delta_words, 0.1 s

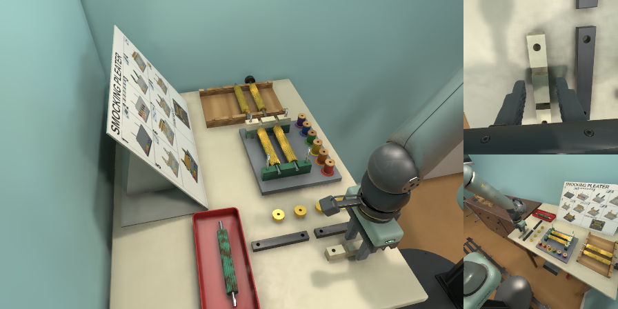R 240 584 330, 0 100 0, -22 0 98, 34. Camera 612, -1 71 71, 100 1 0

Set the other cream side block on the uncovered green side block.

R down 5 tipaway 0 close 10
